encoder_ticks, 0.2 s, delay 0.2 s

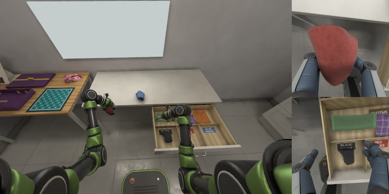R joints 4 0 118 42 -100 95, 504 -174 880, 29 -1 -96, -1 -100 0, 116, tips 0 -67 145, 12 66 147, -12 66 146. L joints 13 19 102 45 -111 93, 590 256 922, 22 0 -98, 0 -100 0, 15, tips 0 15 144, 12 -16 146, -12 -17 146. Torso joints 602. Base. Head -3 49. Camera 112 -4 1606, 66 -3 -75, -5 -100 0
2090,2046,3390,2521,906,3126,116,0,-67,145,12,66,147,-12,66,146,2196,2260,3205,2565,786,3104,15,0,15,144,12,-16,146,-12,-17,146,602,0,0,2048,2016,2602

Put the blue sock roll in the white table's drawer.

2008,2159,3312,2490,936,3194,116,0,-67,145,12,66,147,-12,66,146,2196,2259,3206,2565,785,3105,1,0,11,142,12,-13,145,-12,-13,145,602,0,0,2048,2015,2603
